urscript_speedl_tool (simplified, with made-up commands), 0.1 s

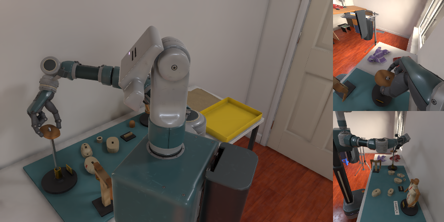R -378 622 823, 35 89 -28, -67 2 -74, 33, tips 16 14 125, 15 79 125, 6 45 63, -10 43 56, -22 42 51. Base. Camera 891, 3 54 84, 100 -5 0

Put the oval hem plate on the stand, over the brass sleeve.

speedl(in_tool([-0.075, 0.005, 0.157, 0.00, 0.00, 0.00]), a=5)
rq_move(208)
set_thumb([0.000, 0.000, 0.000])
set_index([0.000, 0.000, 0.000])
set_middle([0.000, 0.000, 0.000])
set_ring([0.000, 0.000, 0.000])
set_little([0.000, 0.000, 0.000])
set_base([0.000, 0.000, 0.00])
